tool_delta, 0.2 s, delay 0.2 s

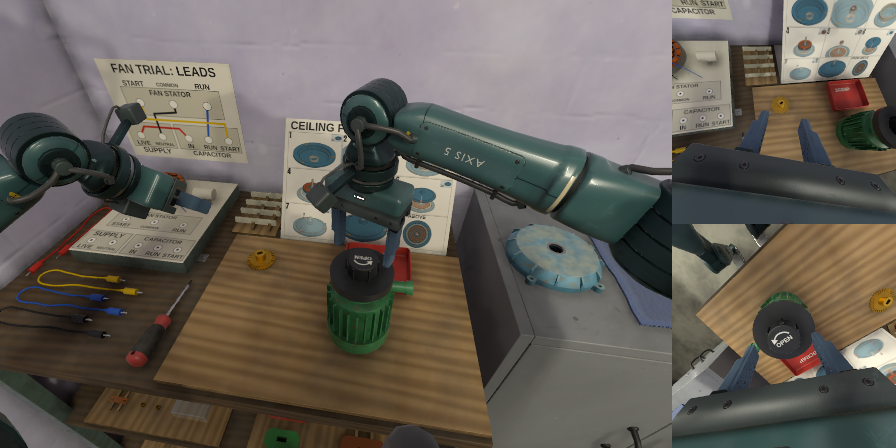R 42 346 358, 0 100 -1, -84 0 54, 75. L -239 315 432, 32 75 58, 88 0 -48, 42. Base. Head 12 40. Camera 575, 0 64 77, 100 0 0

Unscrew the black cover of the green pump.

R500499528500500511500 L500500500 B500500500
